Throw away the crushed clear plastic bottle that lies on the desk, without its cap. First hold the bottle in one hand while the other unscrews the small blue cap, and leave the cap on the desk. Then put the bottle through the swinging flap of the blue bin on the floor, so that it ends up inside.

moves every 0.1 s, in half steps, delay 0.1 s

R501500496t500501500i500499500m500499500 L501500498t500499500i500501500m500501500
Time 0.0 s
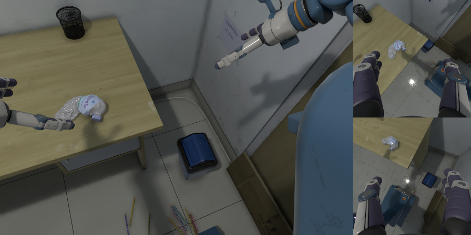C557 R548594361448582523559516579126t500425646i512574647m488574647e607552267 L445596316529577557586504450126t500575645i512426647m488426647e466553205

R495506497499496502500t500512500i500488500m500488500 L493512506504502499500t500488500i500512500m500512500
R484520496497488505500 L483536521509504496500i500512500m500512500
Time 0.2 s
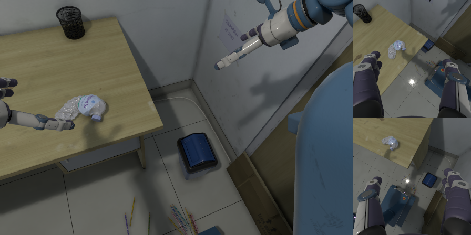C557 R548594361448582523559516579126t500426646i512573647m488573647e607552267 L445596316529577557586504450126t500574646i512427647m488427647e466553206

R472534497496482507500t500511499i500489499m500489499 L468562537512506491500t500489500i500511500m500511500
R464540497494478510500t500507499i500490499m500490499 L456578547516506490500t500493499i500511499m500511499
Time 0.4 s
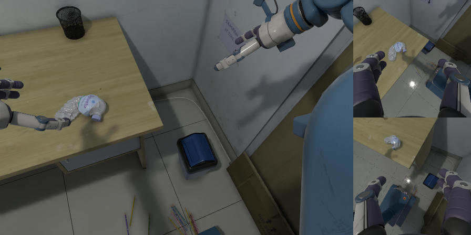C557 R546596361445581519555518582110t500436646i512562647m488562647e607553269 L443600319532574559585504448110t500564646i512437647m488437647e463554207

R460546496495474512500t500506500i500489500m500489500 L449592549518502491500t500494500i500504500m500504500
R459552494494470516500t500506500i500488500m500488500 L444600548519498493500t500494500i500504500m500504500
